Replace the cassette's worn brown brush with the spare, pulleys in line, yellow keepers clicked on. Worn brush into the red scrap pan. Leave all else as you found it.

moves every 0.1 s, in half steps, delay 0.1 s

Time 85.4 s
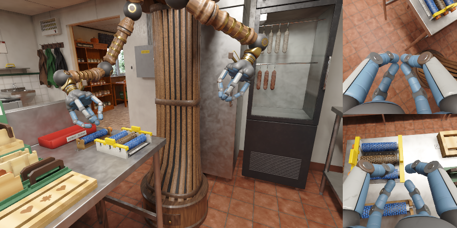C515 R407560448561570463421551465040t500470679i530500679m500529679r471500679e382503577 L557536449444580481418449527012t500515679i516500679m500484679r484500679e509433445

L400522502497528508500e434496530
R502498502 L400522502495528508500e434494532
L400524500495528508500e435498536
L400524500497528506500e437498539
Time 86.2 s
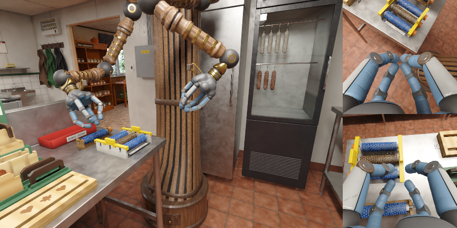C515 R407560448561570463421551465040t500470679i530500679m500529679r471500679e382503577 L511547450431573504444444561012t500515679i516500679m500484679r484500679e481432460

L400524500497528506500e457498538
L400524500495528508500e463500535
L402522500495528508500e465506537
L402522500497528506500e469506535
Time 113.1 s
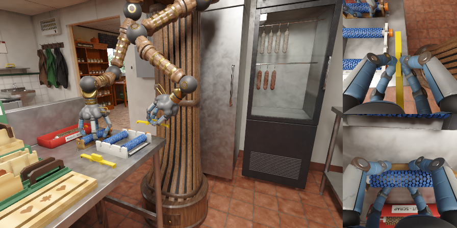C515 R395590475500600500405500468057t500461680i539499679m500537679r461500679e396510579 L473569475436568535492448585009t500512676i515494675m505484674r490503675e456458505

Rt500500499m500494499r507500499 Lt508463466
Rm500494499r507500499 Lt508463466
Rm500495500r506500500 Lt508463466
Rt500505499i494500498m500497499r504500499 Lt508463466
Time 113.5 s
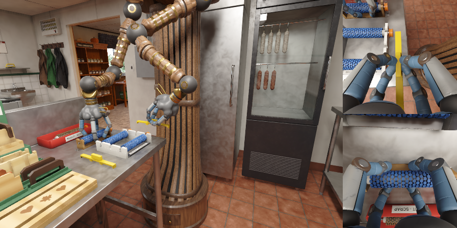C515 R395590475500600500405500468050t500462679i540500679m500531679r468500679e397510579 L473569475436568535492448585009t500512676i515494675m505484674r490503675e456458505

Rt500509497i488500495m501492496r508500496 Lt508463466
Rt500512495i483500493m501487493r512499493 Lt508463466
Lt508463466
Ri490502496m502490495r510497495 Lt508463466
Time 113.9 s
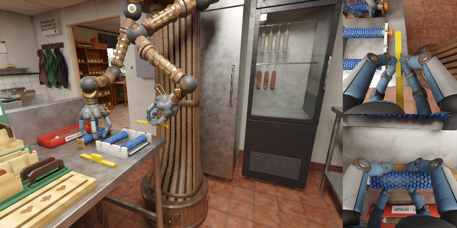C515 R395590475500600500405500468043t500465678i534498677m499527677r472502677e397511579 L473569475436568535492448585009t500512676i515494675m505484674r490503675e456458505

Rt500506498i495501498m502496498r507496497 Lt508463466
Rm501498500r504498499 Lt508463466
Ri497501500m500496499r504500499 Lt508463466
R502488502t500503499r505500498 Lt508463466
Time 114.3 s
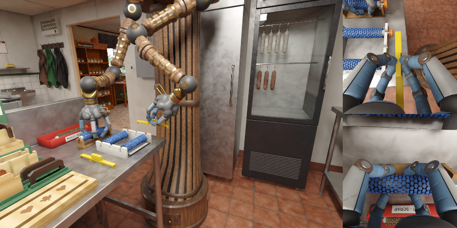C515 R395590475500600500405500469028t500472675i524499673m500520674r479500674e397510579 L473569475436568535492448585009t500512676i515494675m505484674r490503675e456458505

R502474502t500503500i497501499m500495498r505500498 Lt508463466
R502454502t500503500i496501499 Lt508463466
R504436502e484492495 Lt508463466
R514428499t500503500i496501499m501496499r503500500e481490490 Lt508463465m478542460
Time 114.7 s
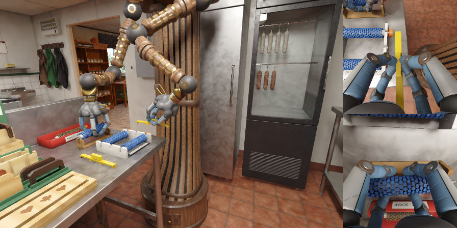C515 R395585475500600500405500468022t500475675i522499674m499517673r484500673e396510579 L473569475436568535492448585009t500512676i515494675m505484674r490503675e456458505

R526432494m501496499e486490481 Lt508463465
R552458480500502500500t500503500i497501499m501495499r503500500e497494466 Lt508463466
R582486467t500503499i496501499m501495498r504500499e506494453 Lt508463466
R597502462500502500500m501495498e512494447 Lt508463466
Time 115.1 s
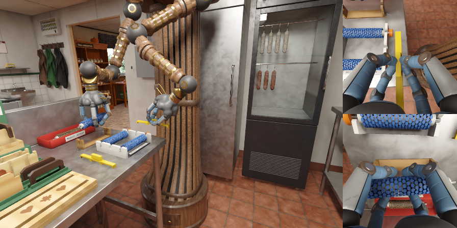C515 R399572473500600500405500469018t500478675i520499673m499515673r485500673e395509576 L473569475436568535492448585009t500512676i515494675m505484674r490503675e456458505

R597504462500502500500t500502499i496500499r503500499e513492445 Lt508463465
R595504464500502500500t500502500m500496499r503500499e515492443 Lt508463465
R595504464e517488442 Lt508463466
R588504467498502500500t500502500i497501499m500496499r503500499e517488444 Lt508463466
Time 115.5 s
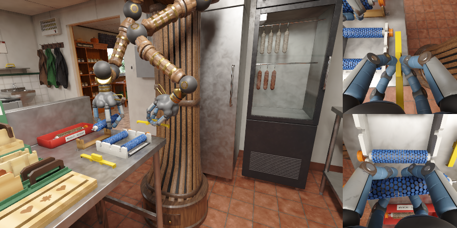C515 R421573464500600501404500471013t500480674i518499673m500513673r488500673e398508565 L473569475436568535492448585009t500512676i515494675m505484674r490503675e456458505

R576502470t500503499i496501499m500495498r504500498e516488451 Lt508463466
R558502479e511490463 Lt508463465
R539500487498500498500m500495498r505500498 Lt508463465
R518498495 Lt508463466
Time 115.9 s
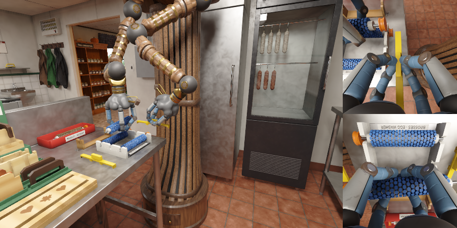C515 R437574457499600501404500472011t500481675i516499673m500512674r488500673e402505554 L473569475436568535492448585009t500512676i515494675m505484674r490503675e456458505

R506498500t500503499 Lt508463466
Ri497501499m500495497 Lt508463466
Rm500494497r505500497 Lt508463465
Rr506500497 Lt508463465
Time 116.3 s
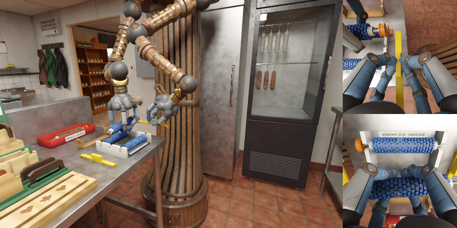C515 R440574456500600500404500472010t500482675i516499673m500512674r489500674e402505553 L473569475436568535492448585009t500512676i515494675m505484674r490503675e456458505

Lt508463466
Rt500503499m499494497 Lt508463466
R500498502 Lt508463466
Ri497501499 Lt508463465
Lt508463465
Rr506501497 Lt508463466
Lt508463466
R502502502t500503499 Lt508463466
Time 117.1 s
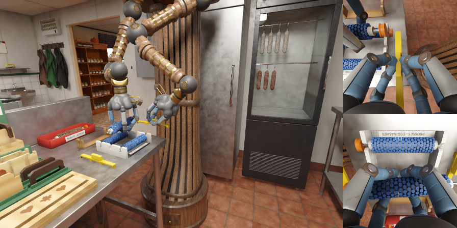C515 R440574456500600500404500472010t500482675i515500674m500511674r489500674e402505553 L473569475436568535492448585009t500512676i515494675m505484674r490503675e456458505

R502512504498502502500r507500497 Lt508463465
R504524506496506502500m499493497 Lt508463465
R507538507496508502500t500504499i497500499m498493497 Lt508463466
R507546507496506502500t500504498r507500496 Lt508463466
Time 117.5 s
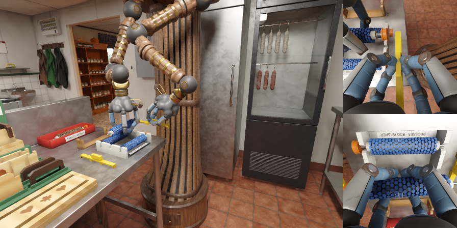C515 R440579456499600499403499475010t500482675i515500674m500511675r489500674e404506554 L473569475436568535492448585009t500512676i515494675m505484674r490503675e456458505

R506544505496504502500i496500499m498492496r508500496 Lt508463466
R502534504t500505498r509500495e502500500 Lt508463465
R502526504e498498496 Lt508463465
R500520502 Lt508463466
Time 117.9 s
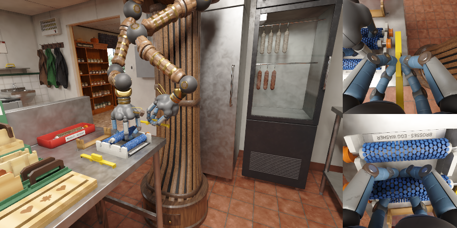C515 R441588457498600497403497477009t500483675i514499674m500511675r489500674e406508556 L473569475436568535492448585009t500512676i515494675m505484674r490503675e456458505

R502518502 Lt508463466
R502514502 Lt508463466
Ri498502499m498492495 Lt508463466
Lt508463466
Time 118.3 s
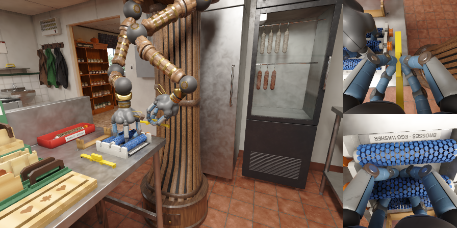C515 R441592457498600497403497477009t500483676i514499674m500511675r489500674e407508556 L473569475436568535492448585009t500512676i515494675m505484674r490503675e456458505

Lt508463466
R500498502 Lt508463466
Rt500502499i499501499m499495497r506500497 Lt508463466
Rt500501500i499500500m500499500r501500500 Lt508463466
R500496502502498500500t500499500i501500500m500501500r499500500 Lt508463466
R500494502502496498500t500498500i502500500m500501500r499500500 Lt508463466
R500492502502496498500t500500499i500501500m500499499r501499499 Lt508463466
